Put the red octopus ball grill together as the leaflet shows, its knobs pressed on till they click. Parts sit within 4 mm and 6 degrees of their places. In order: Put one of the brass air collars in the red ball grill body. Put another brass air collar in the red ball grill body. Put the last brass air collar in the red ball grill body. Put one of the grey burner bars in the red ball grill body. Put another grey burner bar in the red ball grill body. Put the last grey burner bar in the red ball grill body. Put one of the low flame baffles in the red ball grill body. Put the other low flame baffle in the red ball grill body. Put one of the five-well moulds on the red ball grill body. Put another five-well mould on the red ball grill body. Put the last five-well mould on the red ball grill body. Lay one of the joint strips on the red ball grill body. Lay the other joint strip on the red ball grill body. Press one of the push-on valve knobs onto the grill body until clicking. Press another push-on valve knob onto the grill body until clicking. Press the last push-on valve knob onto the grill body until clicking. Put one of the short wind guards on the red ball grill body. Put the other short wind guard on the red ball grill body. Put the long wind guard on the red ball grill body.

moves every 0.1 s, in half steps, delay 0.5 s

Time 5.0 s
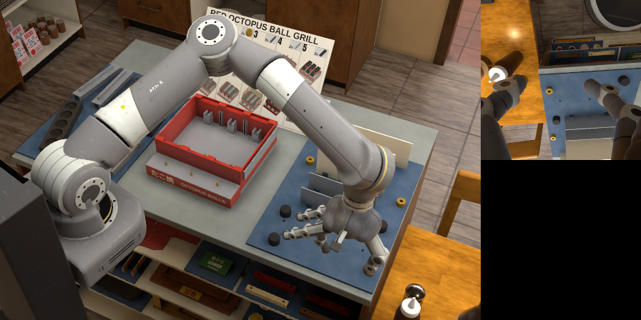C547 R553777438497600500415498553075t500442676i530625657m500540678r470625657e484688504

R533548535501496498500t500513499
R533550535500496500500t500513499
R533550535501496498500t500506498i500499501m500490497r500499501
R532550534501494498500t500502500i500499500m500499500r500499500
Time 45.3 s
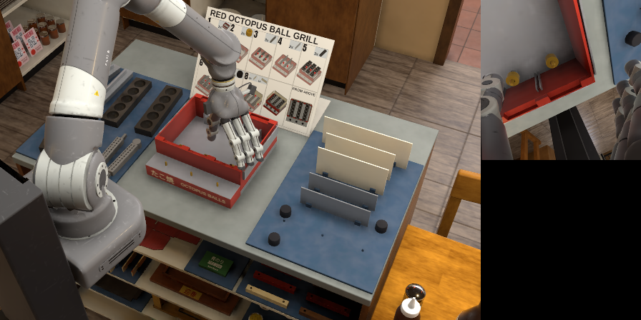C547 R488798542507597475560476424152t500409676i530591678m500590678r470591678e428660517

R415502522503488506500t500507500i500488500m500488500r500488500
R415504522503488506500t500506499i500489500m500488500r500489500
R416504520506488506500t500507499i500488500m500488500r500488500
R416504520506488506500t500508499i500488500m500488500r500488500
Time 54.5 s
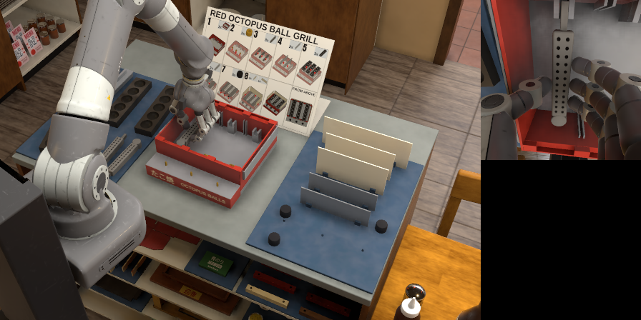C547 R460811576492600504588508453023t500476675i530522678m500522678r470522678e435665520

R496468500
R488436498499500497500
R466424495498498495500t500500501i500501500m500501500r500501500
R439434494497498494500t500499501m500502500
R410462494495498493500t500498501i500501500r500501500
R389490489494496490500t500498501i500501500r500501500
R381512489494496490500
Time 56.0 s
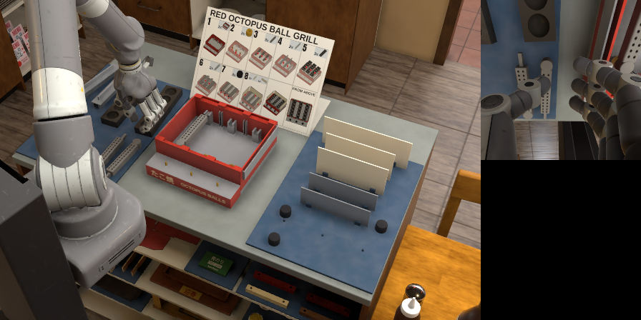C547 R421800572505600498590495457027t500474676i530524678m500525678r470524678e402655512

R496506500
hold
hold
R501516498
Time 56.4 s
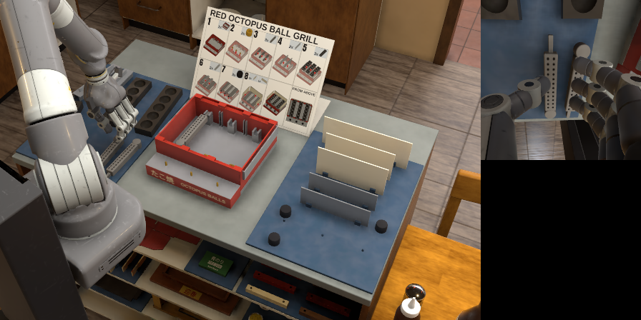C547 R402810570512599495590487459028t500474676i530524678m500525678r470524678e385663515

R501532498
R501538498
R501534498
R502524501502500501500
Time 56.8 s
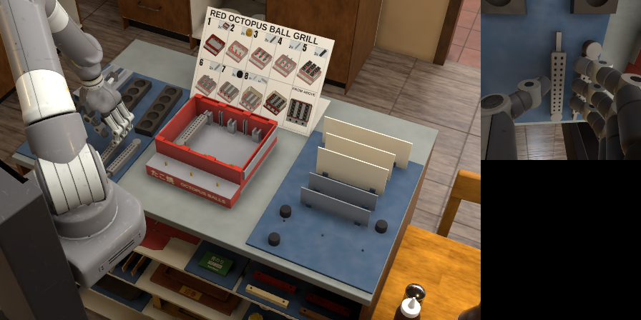C547 R400812570512599495590487459028t500474676i530524678m500525678r470524678e384664515

R502516501
R500510500
hold
hold
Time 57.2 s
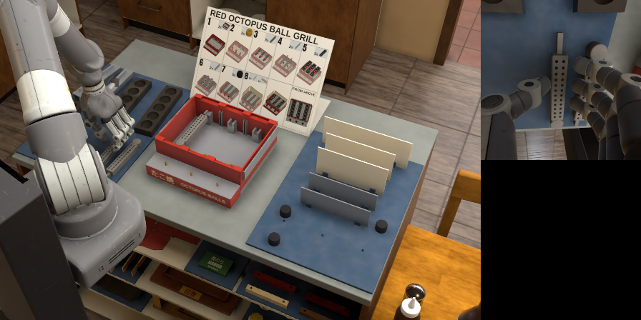C547 R400818569512599494590487460028t500474676i530524678m500525678r470524678e384669519

Rt500504500i500497500m500496500r500497501
Rt500505500i500496500m500495500
Ri500496500m500495500r500496500
Rt500501500i500501500m500499500r500499500
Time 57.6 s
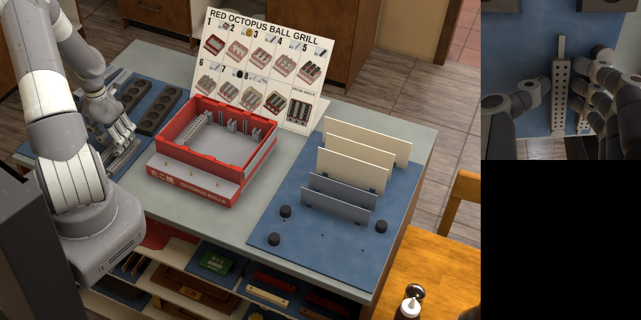C547 R400822569512599495591487459028t500474676i530524678m500525678r470524678e384670520

Rt500508497i500497499m500496498r500496498
Rt500516494i500493498m500492497r500492497
Rt500519492i500491497m500490496r500490496
hold
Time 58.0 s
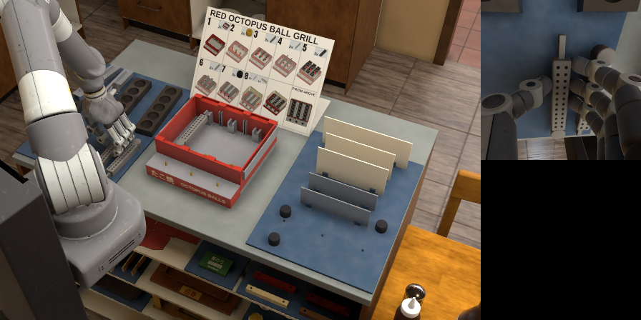C547 R400822569512599495591487459022t500477676i530522678m500521678r470522678e384670520

Rt500518493i500491497m500489497r500490497
Rm500490497
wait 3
R503468499
R507436499
R518420501
R532420500t500516494
R555428503
R580438503497502501500r500491497
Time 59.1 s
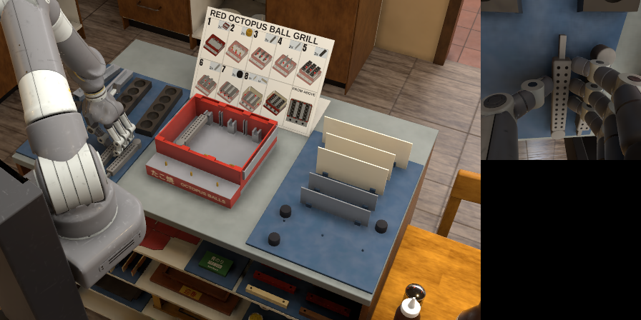C547 R400822569512599495591487459019t500479675i530521677m500520678r470520678e384670520

R600454505497504501500i500492498m500491497
R613468506
R616478505500502500500
R619482504500504500500
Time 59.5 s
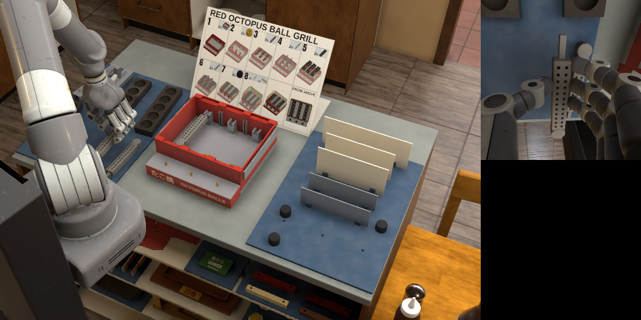C547 R406804570512599496591488460019t500478675i530520677m500520678r470520678e389657511

R619484504e565502511
R619484504498502499500e565506511
R619488504
R616494505500504500500
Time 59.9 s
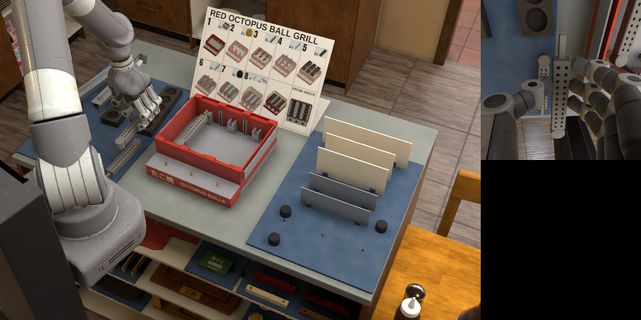C547 R429795571511599495590488458019t500478675i530520677m500520678r470520678e402653511

R600506505
R581522502501502498500
R560534503t500515494r500492497
R540544502
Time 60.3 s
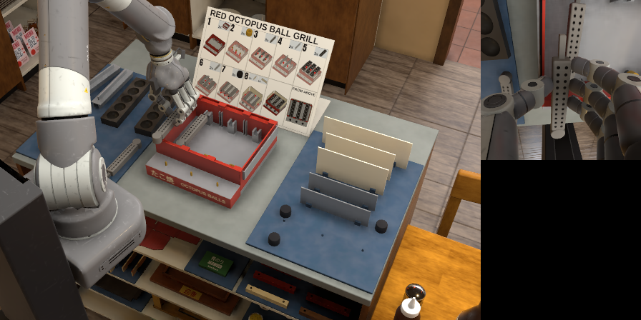C547 R452792572511599494589487456019t500478675i530520678m500520678r470520678e413654513

R522548501
R509546500500502500500
R502526501
hold
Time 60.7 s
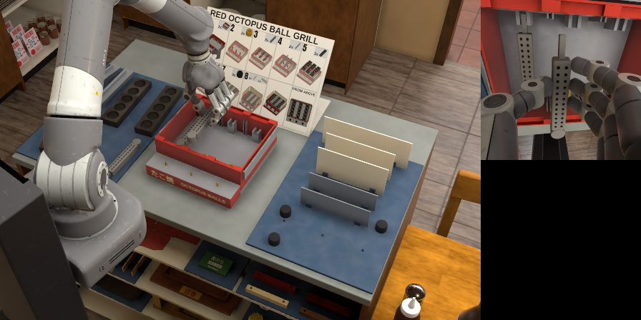C547 R475794573511599494588487454019t500478675i530520678m500520678r470520678e425659517

hold
R499498497
hold
R500506500
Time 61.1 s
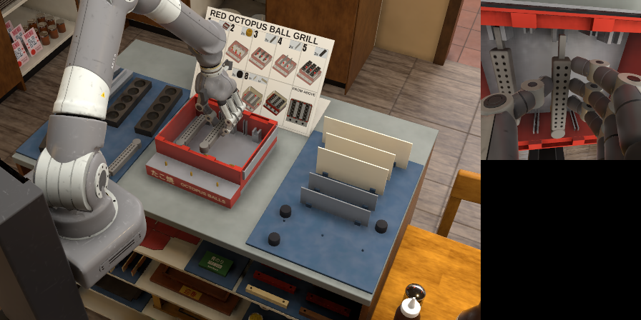C547 R481806573511599494588487454019t500478675i530520678m500520678r470520678e430667523

R502510501497498501500
R502514501
R502514501
R500512500
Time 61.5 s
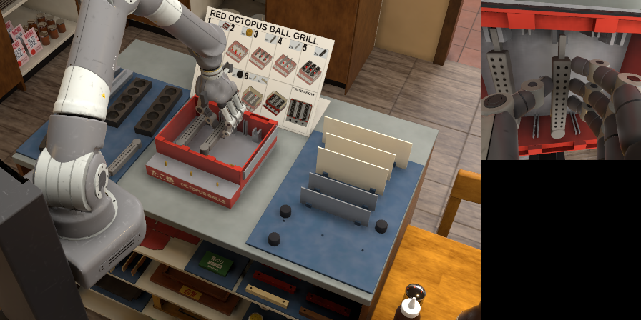C547 R481806573511599494588487454019t500478675i530520678m500520678r470520678e430667523

R500512500
R500508500
hold
hold
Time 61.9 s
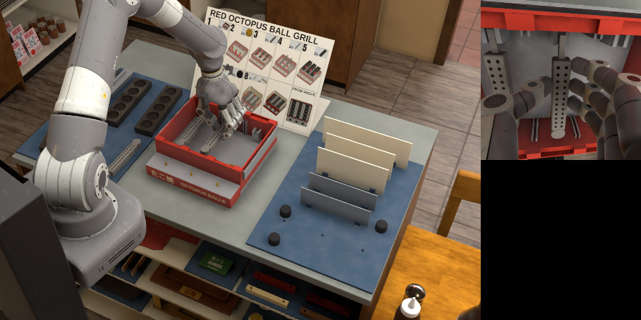C547 R481809573511599493588487455019t500478675i530520678m500520678r470520678e431670524

hold
hold
R500500500t500508497i500496499m500496499r500496499
Rt500501500i500499500m500499500r500499500
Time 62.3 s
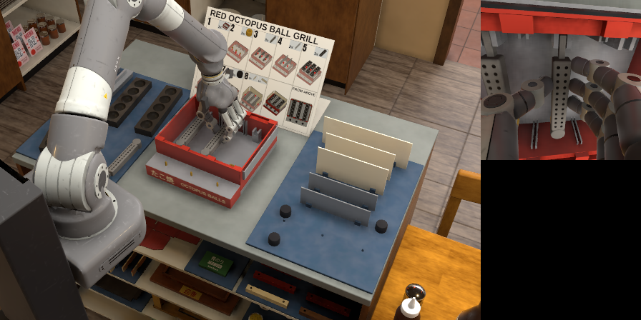C547 R481811574511599493588487454019t500478675i530520678m500520678r470520678e431671525

Rt500499500i500502500m500502500r500501500
Rt500497500i500503500m500503500r500503500
hold
hold
hold
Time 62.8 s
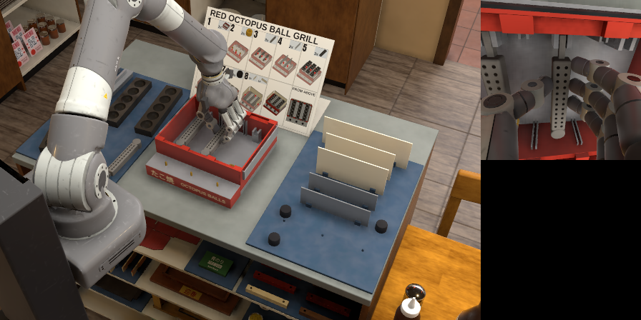C547 R481811574511599493588487454020t500477676i530521678m500521678r470521678e431671525

Rt500499500m500501500r500501500
Rt500499500i500501500
hold
Rt500499500
hold
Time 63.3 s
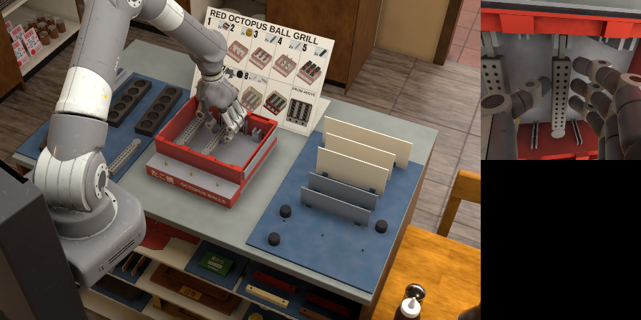C547 R481811574511599493588487454027t500474676i530524678m500524678r470524678e431671525

hold
R495470497t500498500i500502500m500502500r500502500
R484440496
R462430490502500501500
R437440486503500504500
R416456483502500505500
R398474478502500505500
R389488477503502506500
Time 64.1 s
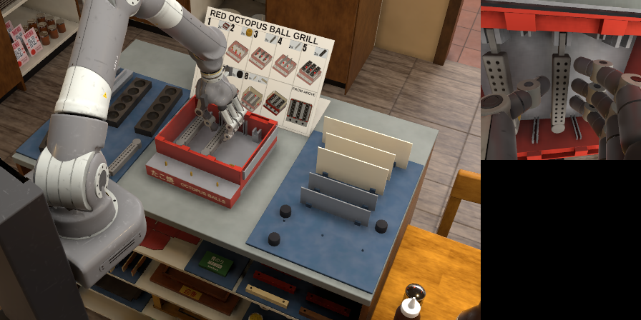C547 R481807573511599493588487454029t500473676i530525678m500525678r470525678e430669524

R387496477502502508500
R390500476502500508500
R392504477503500506500
R390508476503500506500
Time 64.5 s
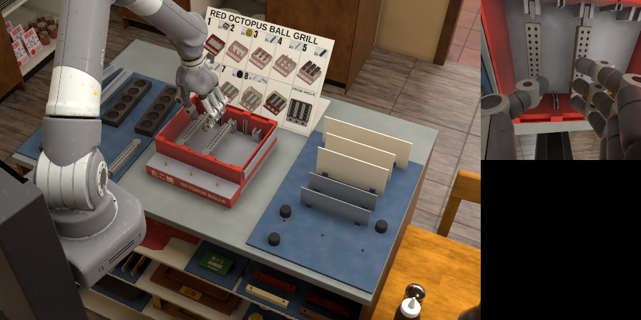C547 R465795570508600496588490454031t500472676i530526678m500526678r470526678e423657515

R392514477502500508500
R406524480
R422534484502500505500
R441546488
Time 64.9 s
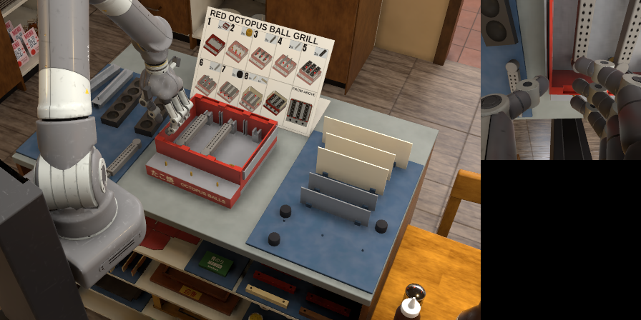C547 R440794565503600499588496453031t500472676i530526678m500526678r470526678e413650508

R461552492503500504500
R478552495
R490546497
R496528498
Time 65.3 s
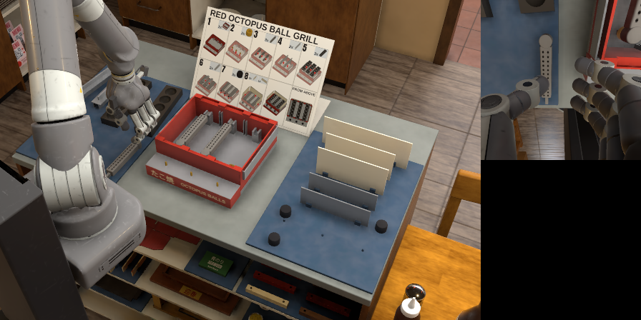C547 R417799560500600500588501453031t500472676i530526678m500526678r470526678e405648505

hold
hold
hold
R503516499
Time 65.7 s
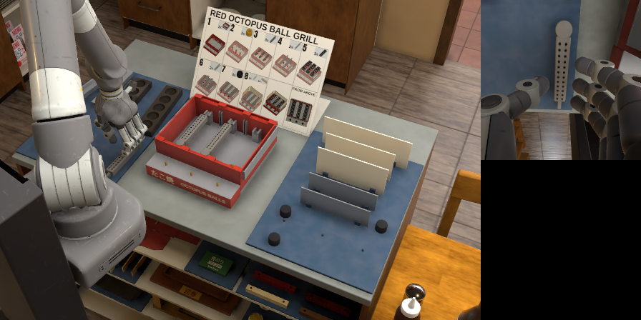C547 R409810558498600501588503453031t500472676i530526678m500526678r470526678e402653511

R504530500498500499500
R504536502
R500532500
R499526497
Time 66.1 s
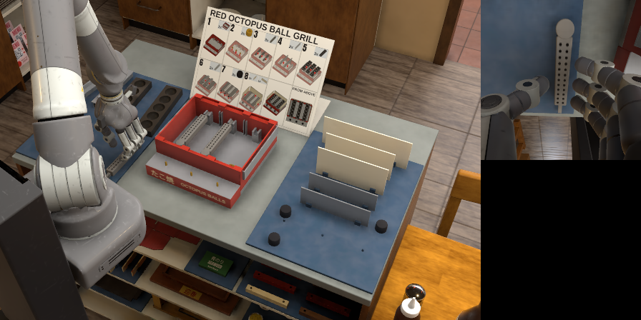C547 R409812558497600502588503453031t500472676i530526678m500526678r470526678e402655513

R501518498
hold
hold
R500500500
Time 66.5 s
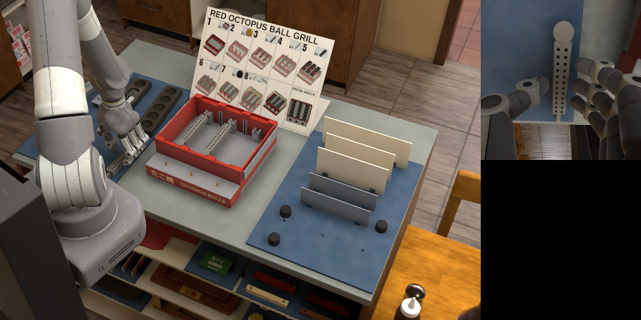C547 R410819558498600501588502453031t500472676i530526678m500526678r470526678e403659517

Rt500505500i500495500m500495500r500494500
hold
Rt500505500m500495500
Rt500505500i500495500m500496500r500496500
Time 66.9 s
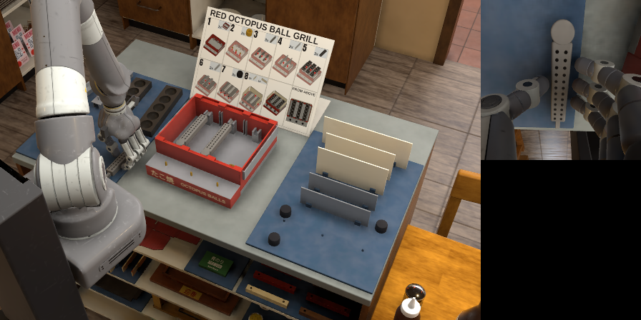C547 R410822558498600501588502453031t500472676i530526678m500526678r470526678e403662519

Rt500506498i500497499m500497499r500497499
Rt500515494i500494498m500493497r500492497
Rt500520491i500491496m500490496r500489495
Rt500518493i500492497m500492497r500491497
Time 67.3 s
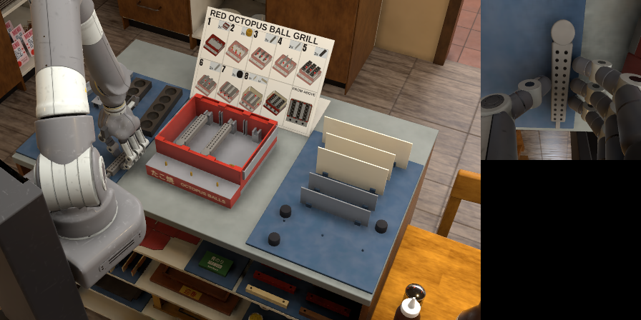C547 R409822558498600501588502453023t500475676i530522678m500522678r470521678e403662519

R500498500t500518493i500491497m500490497r500489496
Ri500490497
Rt500518493
hold
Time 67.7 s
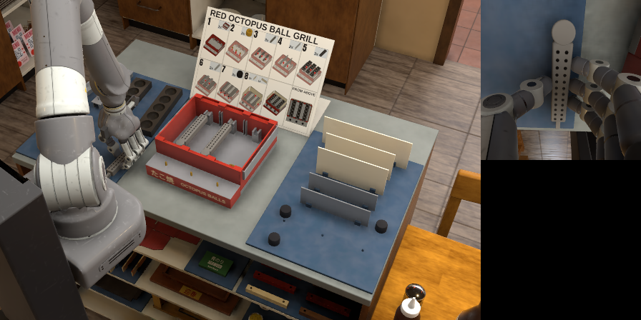C547 R410822558498600501588502453019t500477675i530520678m500520678r470520678e403662519

hold
R500496500
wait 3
R503468499
R504436500500498500500
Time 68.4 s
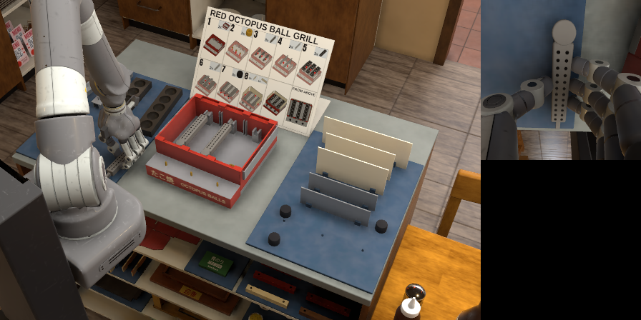C547 R409822558498600501588502453019t500478675i530520678m500520678r470520678e403662519

R508416498500492500500
R515416497500482500500t500517494i500491497e514446446
R530420500500468500500
R546430500498454499500
R556450499499444497500
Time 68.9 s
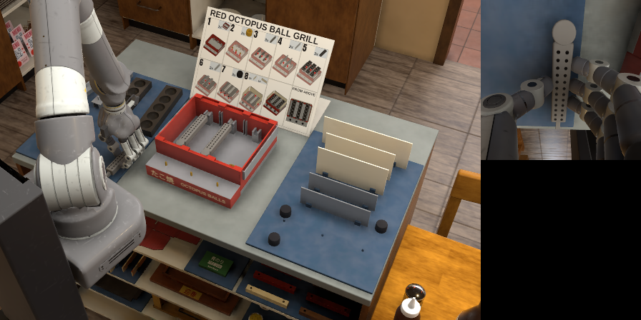C547 R410817558498600501588502453019t500478675i530520678m500520678r470520678e403657515

R560470499499438497500t500516494m500491497r500490497
R562486500499436497500
R562494500498436499500
R561498497498436499500t500515494
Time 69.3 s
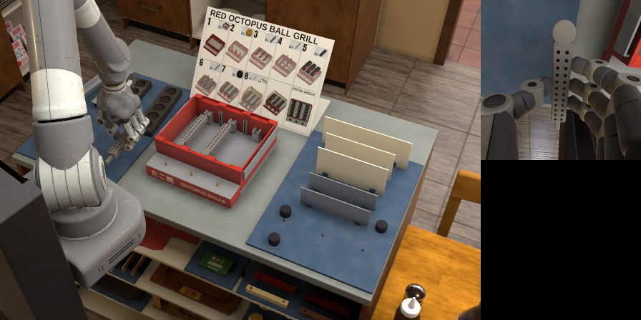C547 R415799558498600501596502471019t500478675i530520678m500520678r470520678e408646503

R561498497499436497500
R560498499501438498500
R560496499500438500500
R561496497498436499500
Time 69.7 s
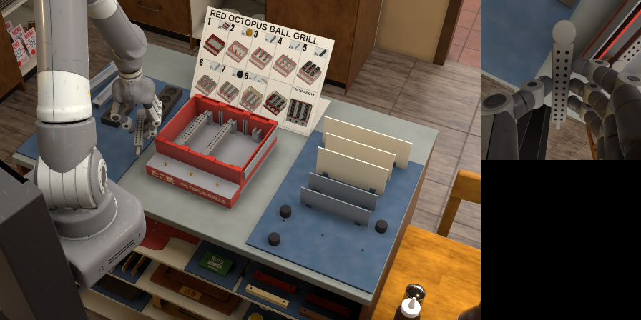C547 R427794558499600500599501513019t500478675i530520678m500520678r470520678e416644501

R561496497498436499500
R562496500498436499500
R563498498498436499500
R561498497498436499500
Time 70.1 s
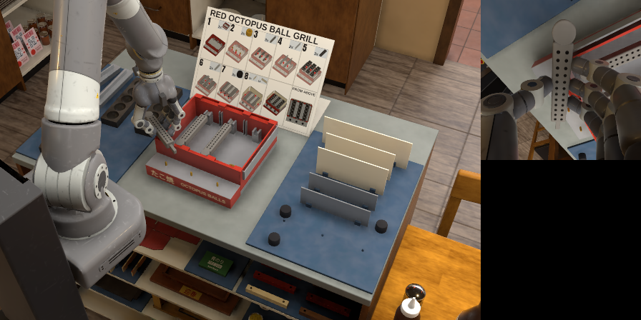C547 R440794557501600500581500559019t500478675i530520678m500520678r470520678e426645501

R560496499498436499500t500514495i500492497m500492497r500491497
R560496499498436499500
R561498497498436499500
R561498497496438498500
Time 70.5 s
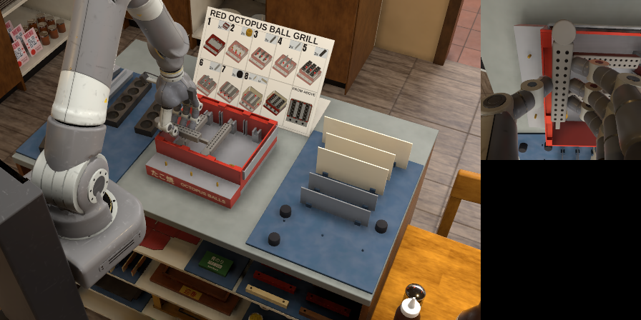C547 R454793557501600499542500591019t500478675i530520678m500520678r470520678e437646499

R560496499496438498500
R560496499497436501500
R561498497497436501500
R563502498496436498500
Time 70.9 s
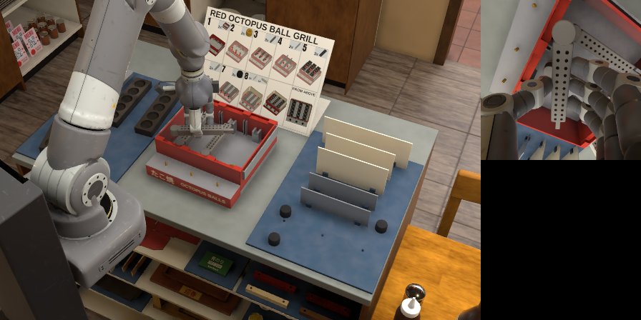C547 R469793557503600498487502599019t500478675i530520678m500520678r470520678e450649496

R557510500496440498500
R541528500498454499500
R529548498498470499500
R514554499500484500500
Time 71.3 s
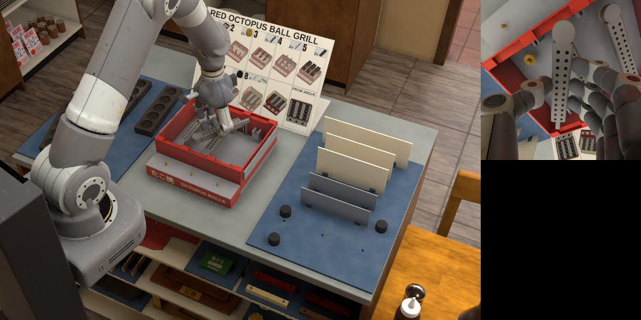C547 R481793557504600498447504584019t500478675i530520678m500520678r470520678e457651494

R504548502500494500500
R500526500
R498506499
hold
